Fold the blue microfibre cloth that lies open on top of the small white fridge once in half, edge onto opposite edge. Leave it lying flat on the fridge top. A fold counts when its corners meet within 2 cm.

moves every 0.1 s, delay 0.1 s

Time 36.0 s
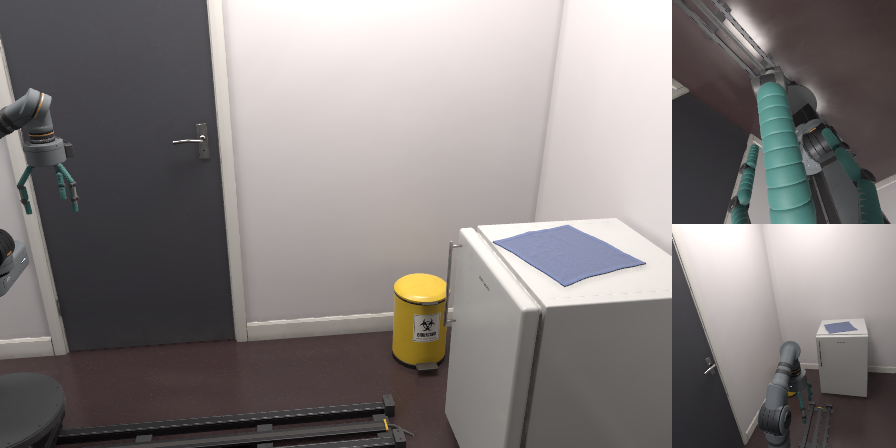C523 R298659654500600500511500401128e249618651

hold
B501500500
B504500500
B508500501
B512500501
B516500501
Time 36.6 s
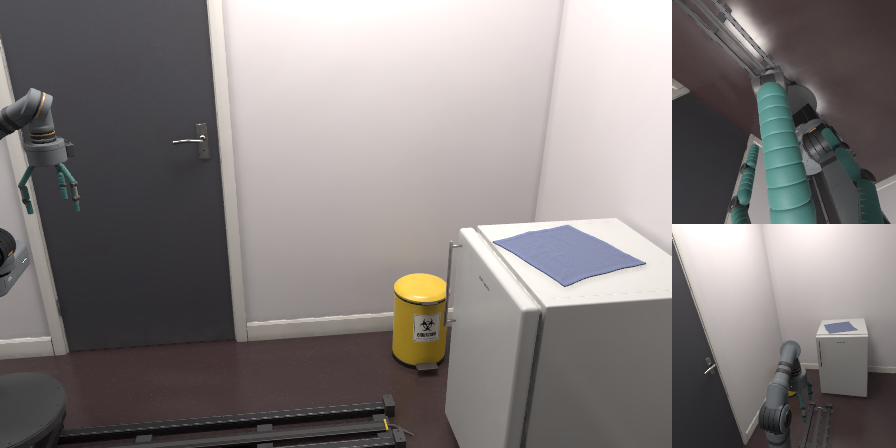C523 R300659655500600500512500401128e252618652

B520500501
B524500502
B528500502
B532500503
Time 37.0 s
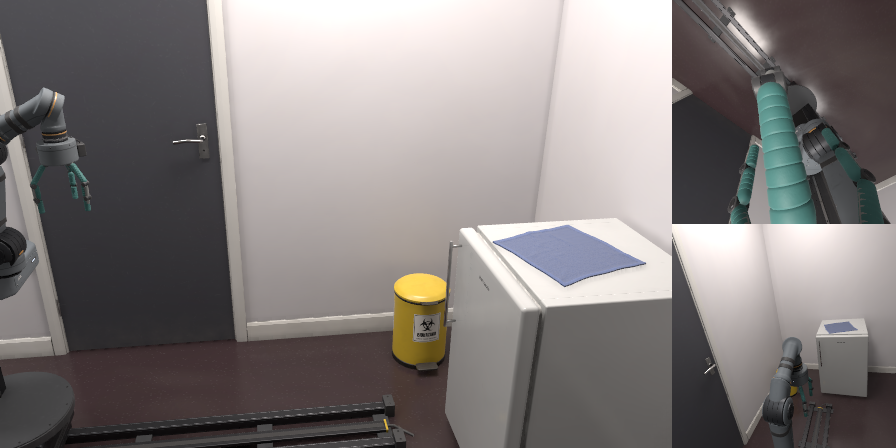C523 R309659656500600500512500401128e262618653

B535500503
B539499503
B542499503
B546500503
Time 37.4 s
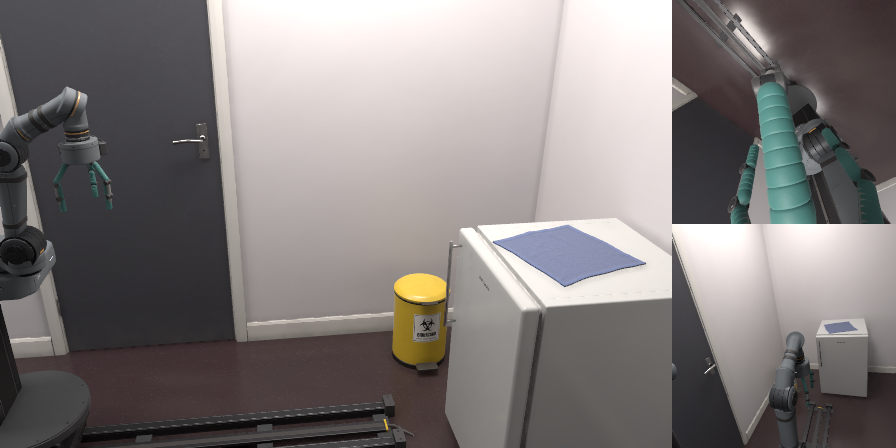C523 R325659659500600500513500401128e279618655

B549499504
B551499504
B554499504
B558498504
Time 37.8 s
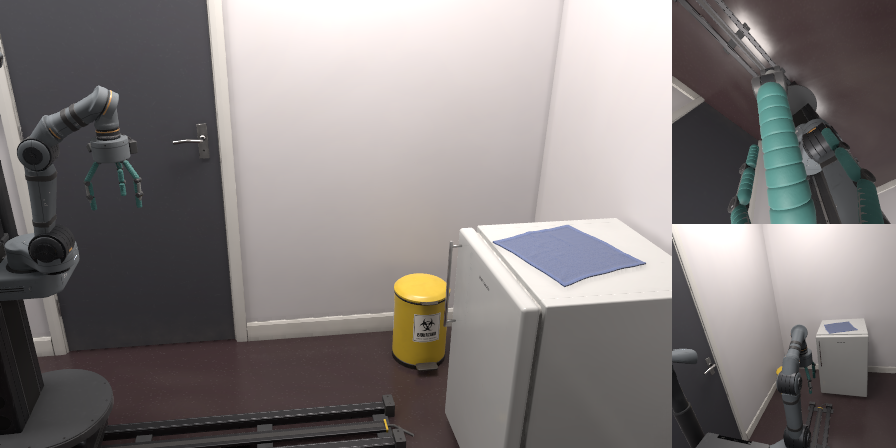C523 R346659662500600500514500401128e301618658

B561498505
B563499505
B564498505
B566497505
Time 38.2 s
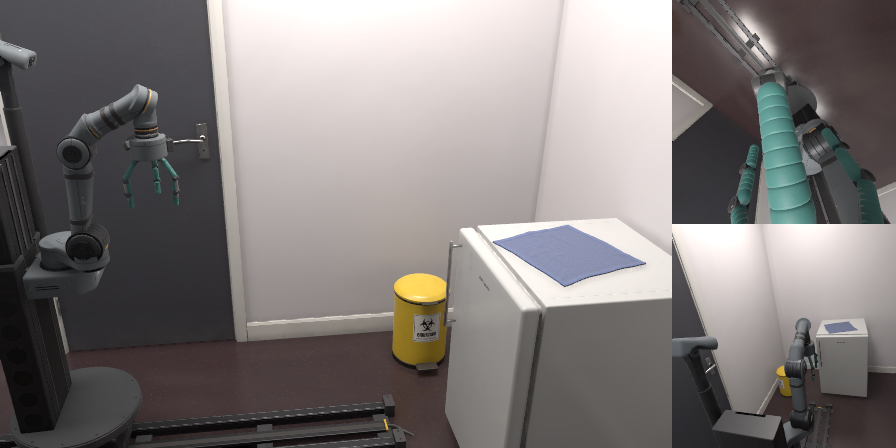C523 R373659667500600500515500401128e328618662

B568497505
B571497505
B572497505
B574496506
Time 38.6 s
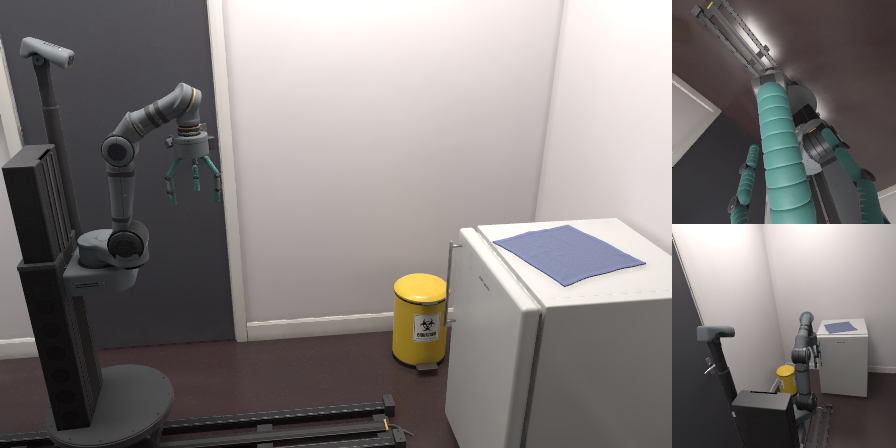C523 R403659672500600500517500401128e359618667

B573495506
B575495506
B576495506
B576495506
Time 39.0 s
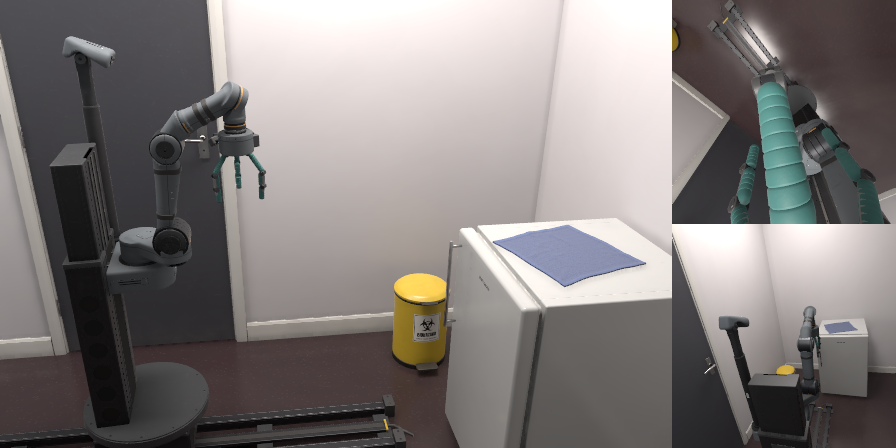C523 R435659677500600500519500402128e391618671

B576495505
B576494505
B576493506
B576493506
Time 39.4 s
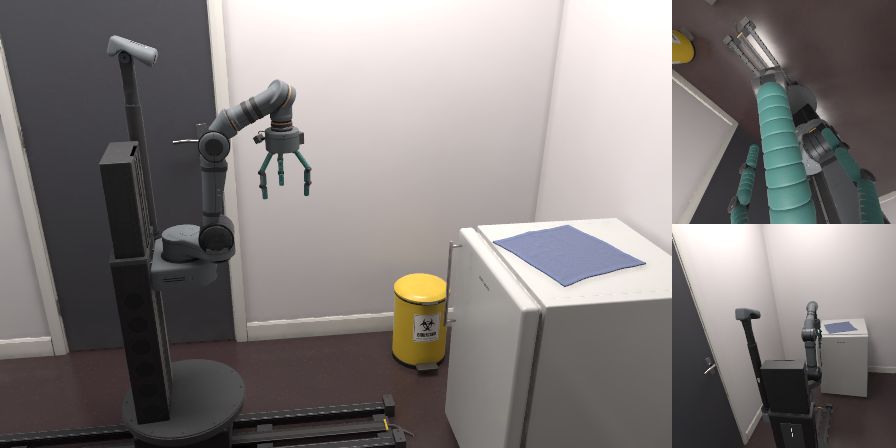C523 R468659683500600500520500402128e425618676

B575493506
B574493506
B573493506
B571492505
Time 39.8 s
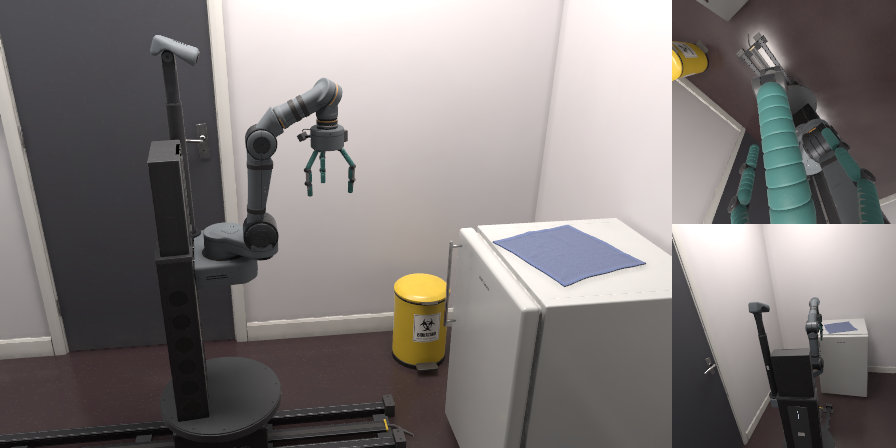C523 R501659688500600500522500402128e457618681

B571492505
B569492505
B567492505
B564492505
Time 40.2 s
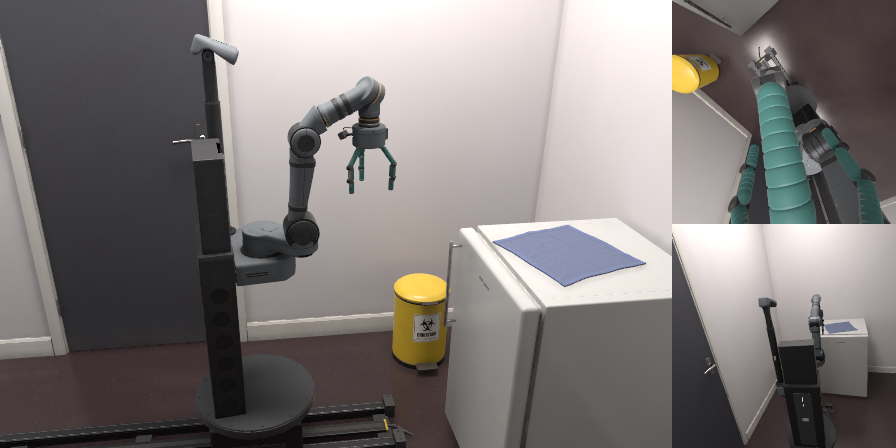C523 R532659693500600500524500403128e487618685

B563492505
B560493505
B557492504
B555492504
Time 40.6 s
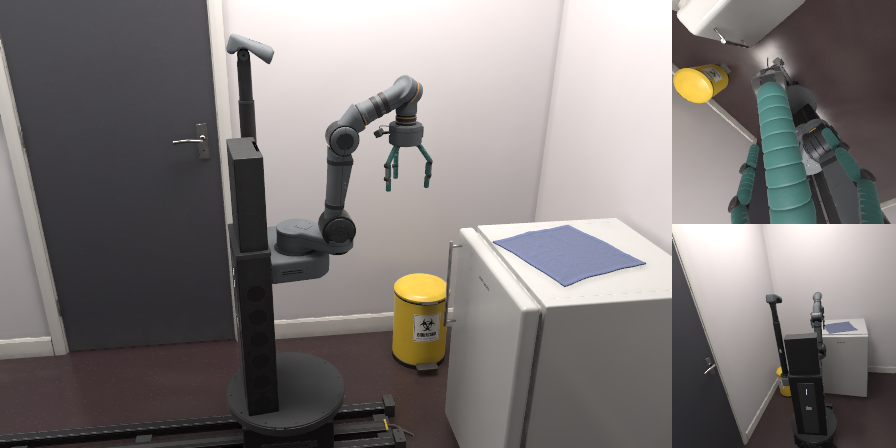C523 R559659698500600500525500403128e514618688

B553493504
B549493504
B545493503
B543494503
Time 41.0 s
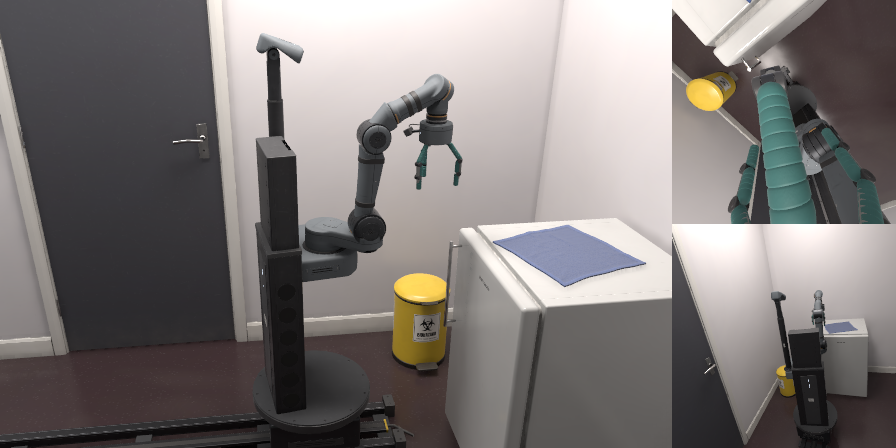C523 R581659701500600500526500403128e536618691

B539494503
B536494503
B532495503
B529496502
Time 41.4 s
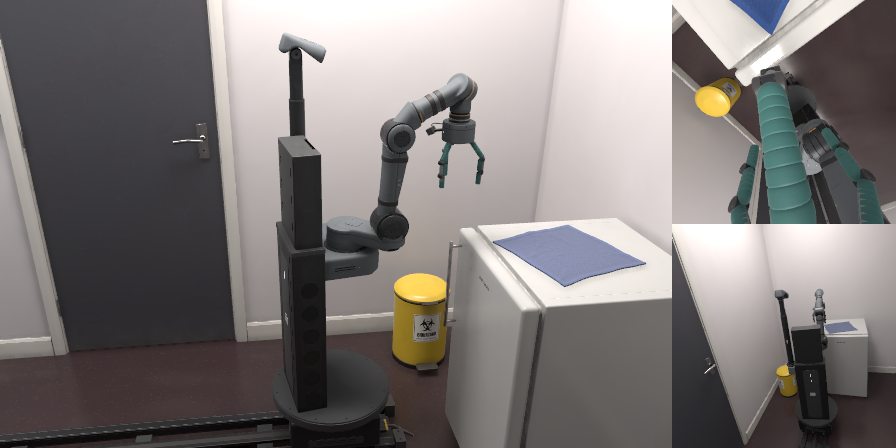C523 R598659704500600500527500404128e552618694

B525496502
B520496502
hold
hold
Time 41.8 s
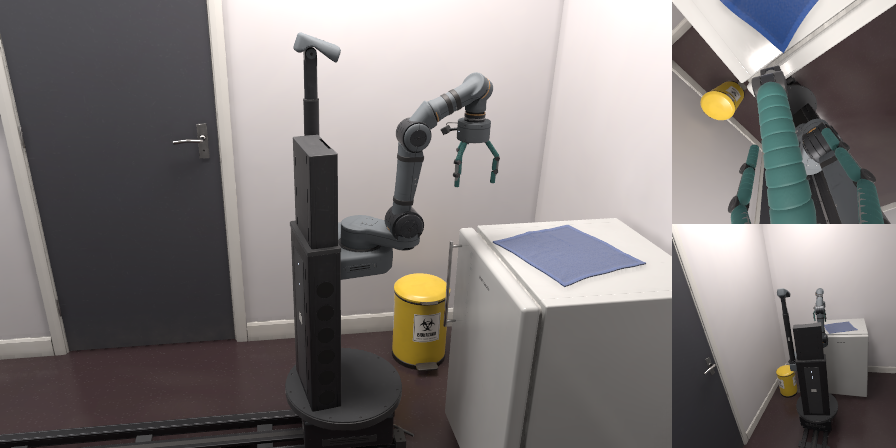C523 R608659706500600500528500404128e560618695

hold
hold
hold
hold
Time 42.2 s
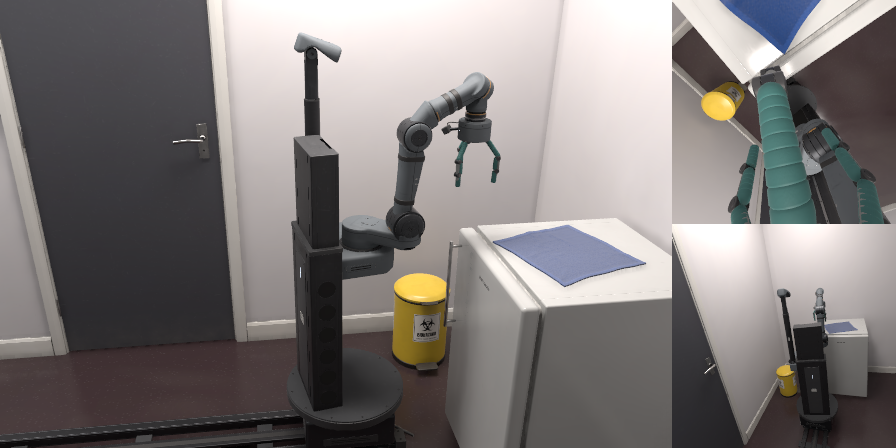C523 R607659706500600500527500404128e560618695

hold
R500499500
R500495500e500495500
R500488500e500488500
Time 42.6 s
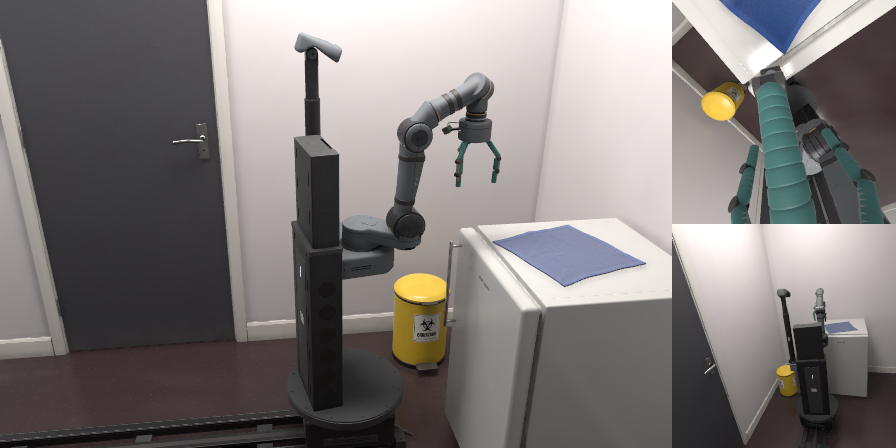C523 R607659706500600500527500404128e560617695

R500481500e500482500
R500476500e502479501
R500474500e504479501
R500476500e503479501
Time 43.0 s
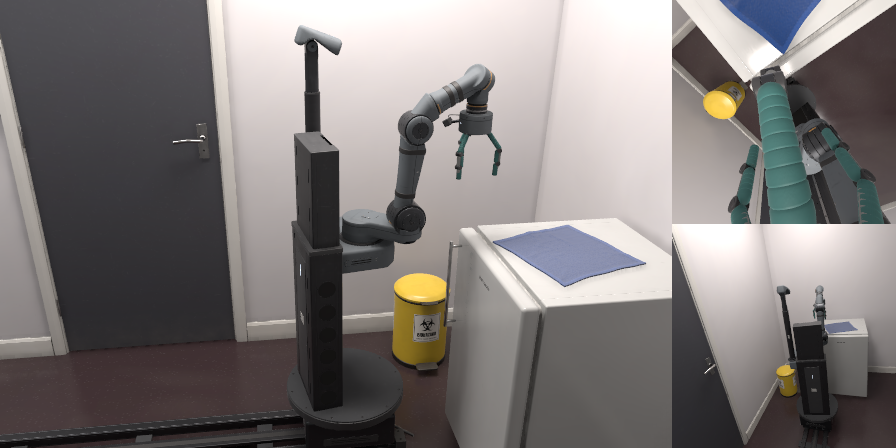C523 R607650706500600500527500404128e561609695

R500479500e501479500
R500480500e500479500
R500480500e500479500
R500479500e500479500
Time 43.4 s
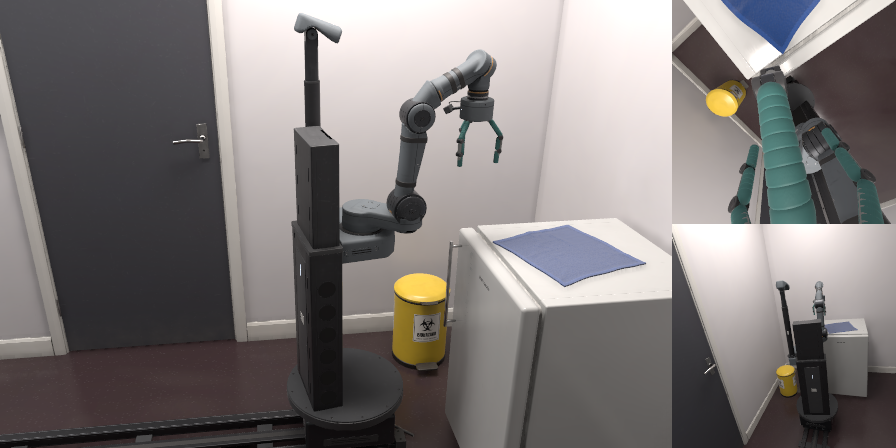C523 R607640706500600500528500404128e561600695

R500479500e500479500
R500479500e500479500
R500479500e500479500
R500480500e500479500
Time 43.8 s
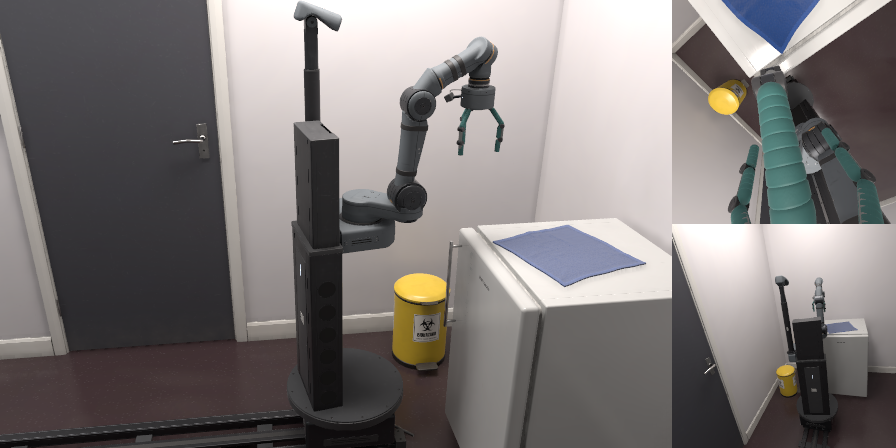C523 R607631706500600500527500404128e561591695

R500481500e499479499
R500486500e496479499
R500492500e496487499
hold
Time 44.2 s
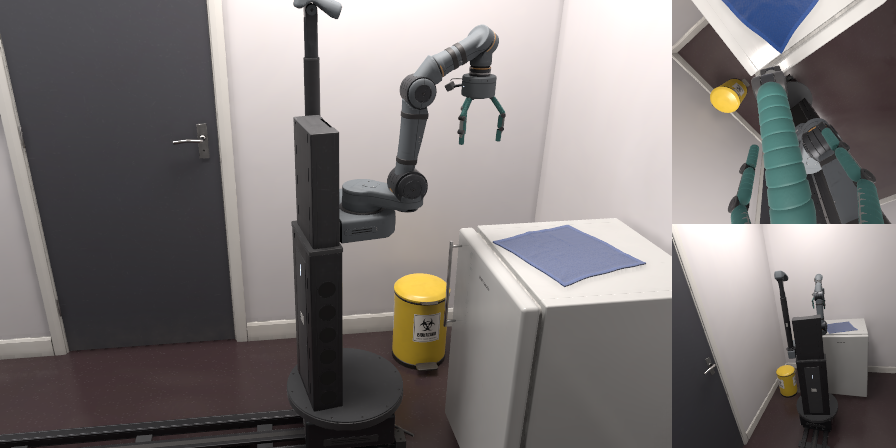C523 R607624706500600500528500404128e560583695

hold
hold
hold
R506502497500500499484
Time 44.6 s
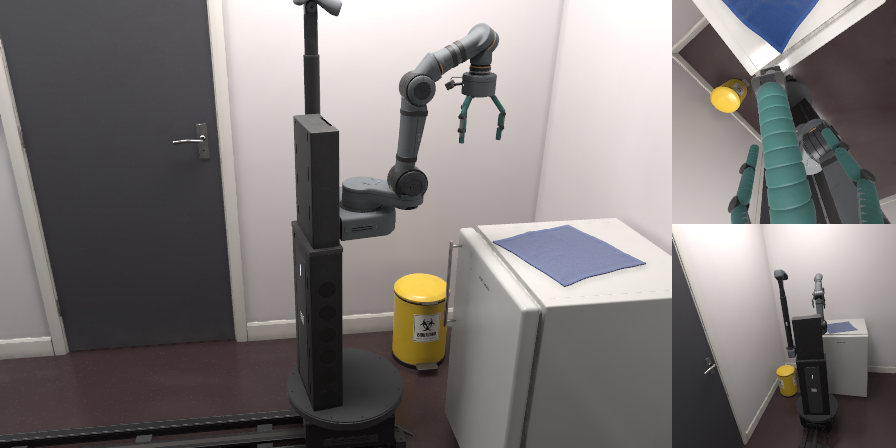C523 R607624706500600500528500404128e560583695

R513505494499500498500
R523510490498501496500
R533515486498501494500
R541518483498501492500
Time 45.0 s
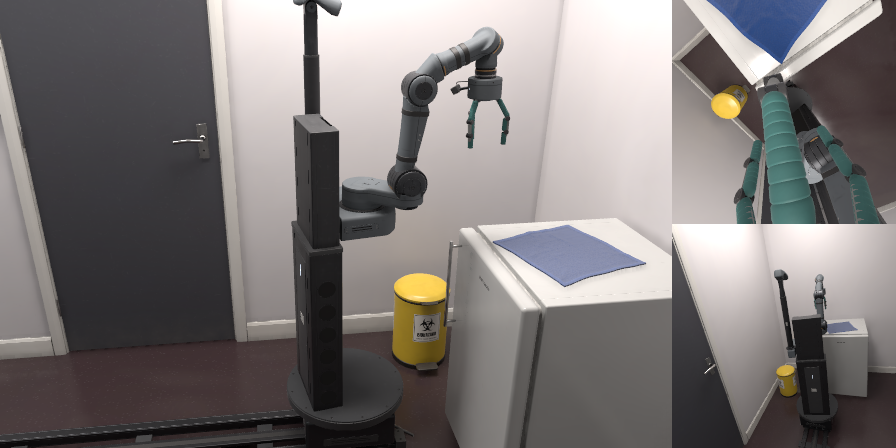C523 R616628702505600498527497404112e562583694

R546519480497501491500
R548519480497501490500
R547520480497501490500
R548521479497502490500
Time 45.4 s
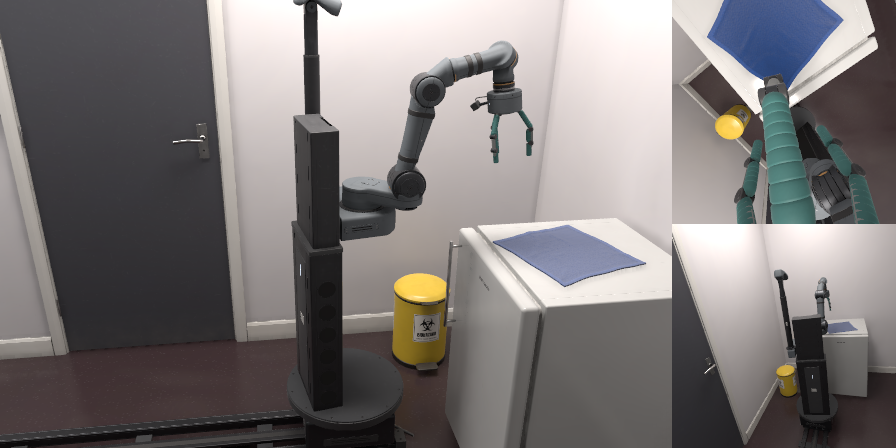C523 R636637693517598493524489404112e569584693

R548520479497502490500
R548520480497501490500
R547520480497501489500
R548521480497501489500
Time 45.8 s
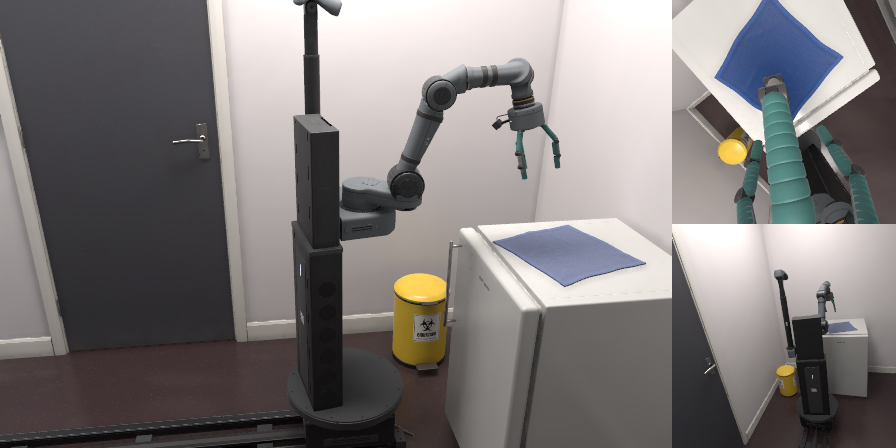C523 R656646684529595489520482404112e578587691

R548521480497501490500
R548521480497500490500
R547520479497500490500
R546520479498501490500
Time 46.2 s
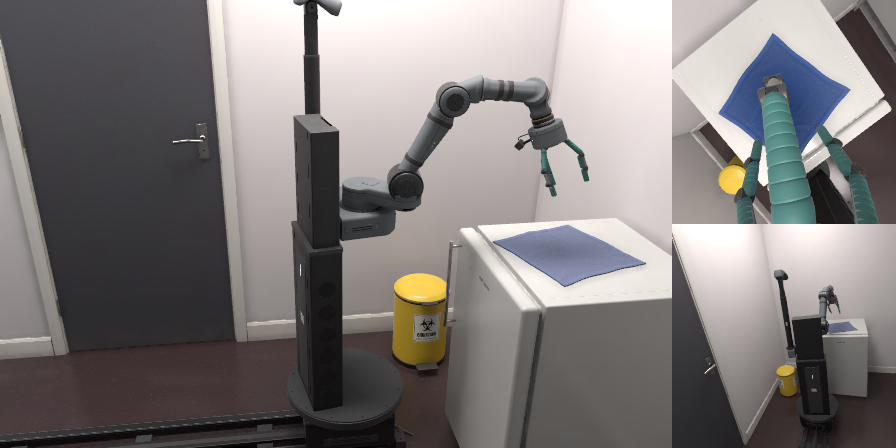C523 R677656676540590484516476404112e588592689

R547521480498501489500
R548522480497501489500
R547521480497501490500
R547522481497501490500
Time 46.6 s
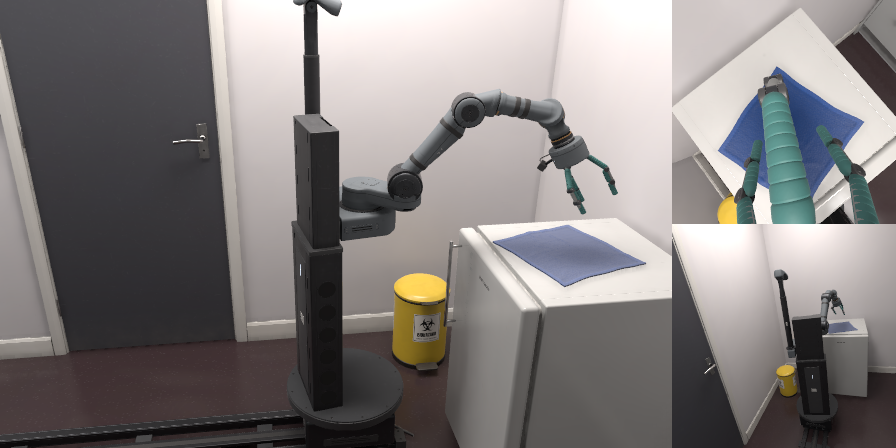C523 R696665667551584480511471405112e600600686

R547523481497500490500
R546523481497500490500e526532491
R545522481497501490500
R540521483497501490500
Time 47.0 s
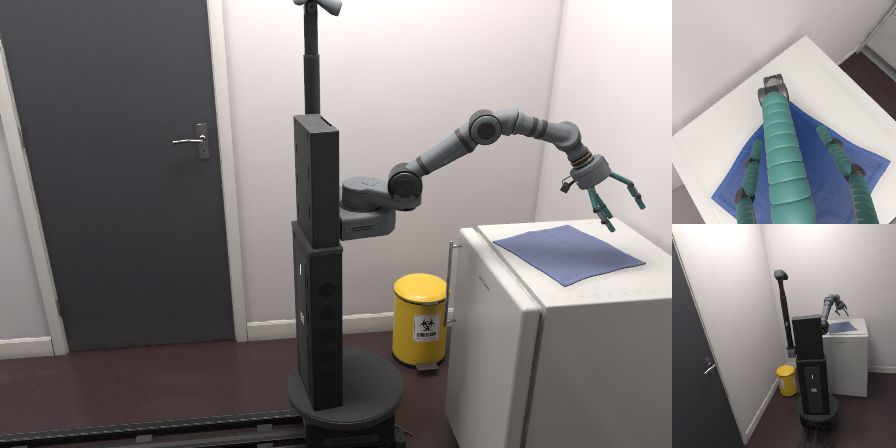C523 R716675658561576477505467406112e612614683

R535519486497500491500
R527515489498500494500
R520513491499500496500
R514510495499500498500
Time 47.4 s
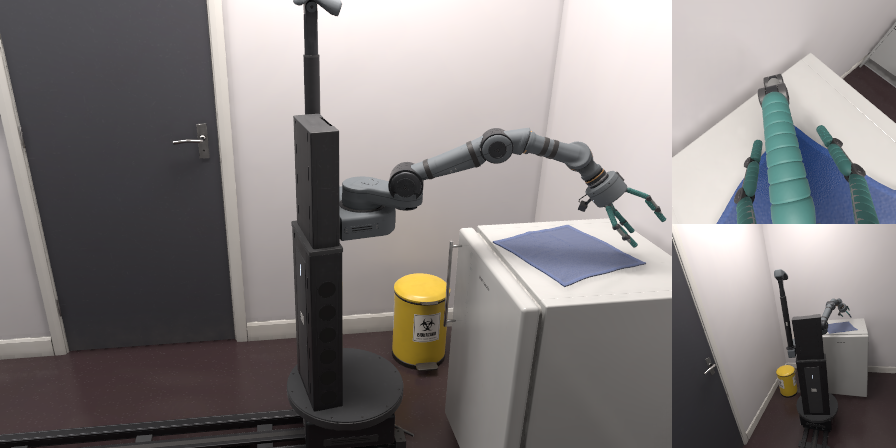C523 R727683653567570475502464407112e620626682

R508507497
R503503500500500500500
hold
hold
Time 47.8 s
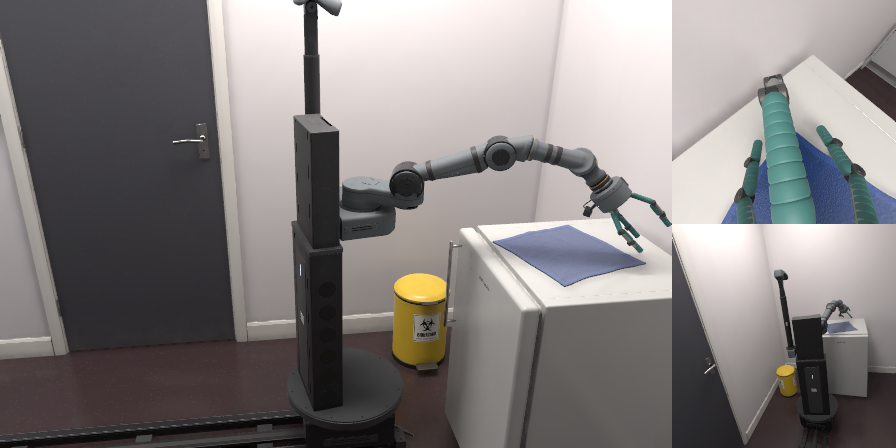C523 R729685653567570474502464407112e622629682

R500500500499500499460
R499503501499500498460
R497511502500500498460
R496520502500500499460
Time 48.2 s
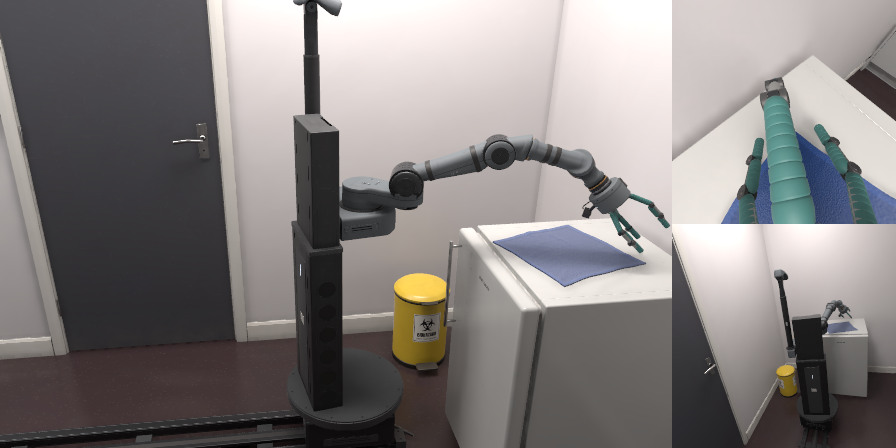C523 R729686653569568474501463407097e621628682

R498526501500500500460
R499527502500500500464
R499524500
R500519500
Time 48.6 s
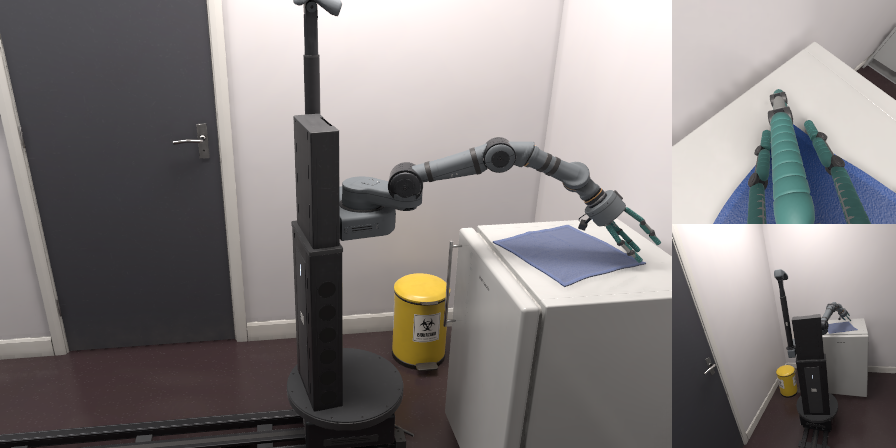C523 R728697653569568473500463407061e621631681

R500515500500500501500
R500511501
R499507500
hold
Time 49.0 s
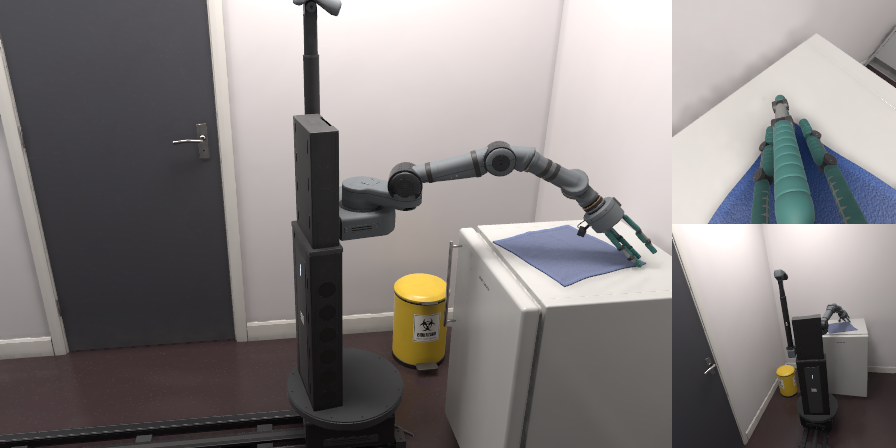C523 R728701654569567473500463407052e622633681

hold
R499506500500500501490
R498505500500500501490
R497506500501500501490
